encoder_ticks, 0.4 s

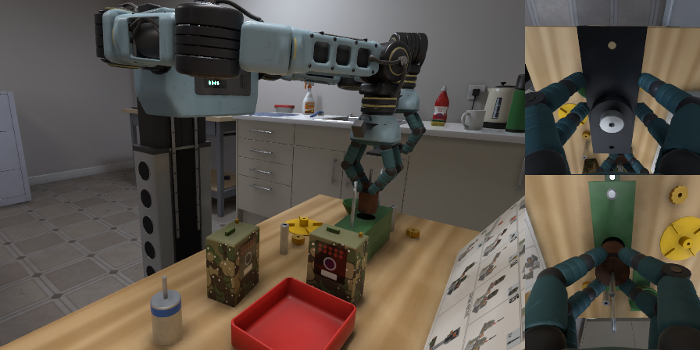R joints 84 11 -88 76 83 -89 -115, 503 3 136, 0 0 -100, -100 1 0, 10, tips 19 -13 130, 19 14 131, -19 14 130, -19 -14 130. L joints 80 49 -75 102 85 -98 -129, 483 207 185, 0 0 -100, 100 0 0, 49, tips 18 32 130, 19 -33 131, -19 -33 131, -19 32 131. Torso joints 669. Base. Camera 693 -576 298, -60 76 -25, 78 62 2
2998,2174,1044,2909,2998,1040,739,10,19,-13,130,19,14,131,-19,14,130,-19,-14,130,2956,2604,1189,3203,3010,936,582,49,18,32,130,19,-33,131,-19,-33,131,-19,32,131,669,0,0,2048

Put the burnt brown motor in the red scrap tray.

3096,2189,1094,2919,3076,946,735,0,18,-2,126,19,-5,122,-19,-4,122,-19,5,121,2956,2604,1189,3203,3011,935,582,34,18,8,124,19,4,118,-19,3,118,-19,-3,118,668,0,0,2048
